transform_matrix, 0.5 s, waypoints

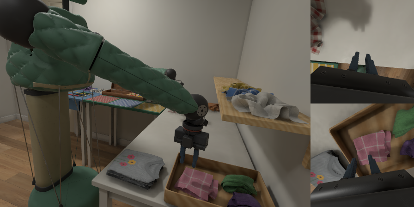R 903 -299 865, 2 2 -100, 98 -20 2, 34. L 680 355 917, 17 -14 -98, -2 -99 14, 20. Base. Camera 931 -849 1213, -29 92 -25, 94 32 8
right matrix: 0.195 0.981 0.024 0.903 0.981 -0.195 0.016 -0.299 0.021 0.020 -1.000 0.865; gripper: 0.034
left matrix: 0.985 -0.022 0.170 0.680 0.002 -0.990 -0.139 0.355 0.171 0.138 -0.976 0.917; gripper: 0.020
base: 0.000 0.000 0.000

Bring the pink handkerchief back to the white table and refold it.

right matrix: 0.099 0.995 -0.004 0.900 0.995 -0.099 -0.002 -0.297 -0.003 -0.004 -1.000 0.862; gripper: 0.037
left matrix: 0.985 -0.022 0.170 0.680 0.002 -0.990 -0.140 0.354 0.171 0.139 -0.975 0.917
